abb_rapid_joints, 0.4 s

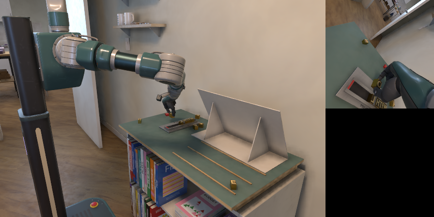R joints 79 47 -104 94 99 -30 -57, 560 -83 139, 32 -1 -95, 4 100 0, 11, tips 15 29 124, 15 64 125, 7 45 63, -10 43 56, -22 42 51. Torso joints 654. Base. Camera -161 -1015 569, 55 77 -32, 81 -58 -1
MoveAbsJ [78.9,46.8,-104.2,94.5,98.6,-30.0,-56.5], vmax, fine, tool0;
g_MoveTo 10.7;
Set_thumb [15.3,28.8,123.9];
Set_index [15.1,64.4,125.0];
Set_middle [6.7,44.7,62.9];
Set_ring [-10.1,42.6,56.0];
Set_little [-21.7,41.6,51.4];
Set_torso [654.2];
Set_base [0.0,0.0,0.0];

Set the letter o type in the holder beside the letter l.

MoveAbsJ [74.5,45.8,-100.0,87.0,105.8,-32.6,-69.0], vmax, fine, tool0;
g_MoveTo 0.0;
Set_thumb [15.4,38.8,121.4];
Set_index [16.5,55.0,122.4];
Set_middle [6.7,44.7,62.8];
Set_ring [-10.3,42.6,55.9];
Set_little [-21.4,41.6,51.4];
Set_base [0.0,0.1,0.0];
